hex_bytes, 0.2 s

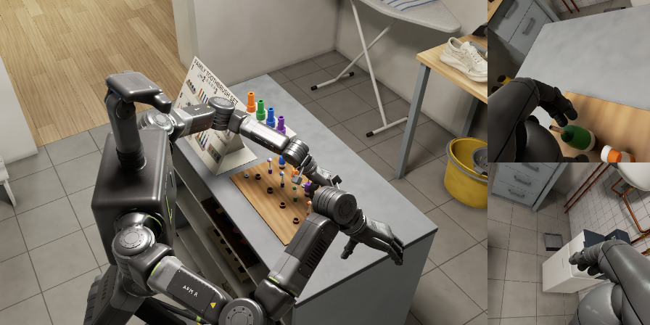R 271 1009 762, 0 100 0, 100 0 4, 96, tips 15 -12 123, 21 106 124, 4 106 125, -13 107 122, -28 104 102. L 238 1340 1245, 0 100 0, -98 0 19, 41, tips 15 -17 125, 23 -74 126, 6 -73 125, -10 -40 66, -22 -39 59. Base. Camera 1398, -2 68 73, 100 3 0

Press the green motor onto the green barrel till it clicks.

8008008008008008000008008008008008008008008008008008008008008008007FF800869800800800AAD8017D4800800832800800829800800800800800800800800800800
